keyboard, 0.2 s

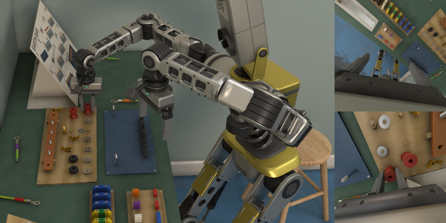R -254 1125 1582, 0 100 0, -100 0 -4, 29. L 0 840 1114, 0 100 0, -54 0 84, 110. Base. Camera 1152, 2 58 81, 100 -4 0

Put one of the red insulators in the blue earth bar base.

R> r3 x6
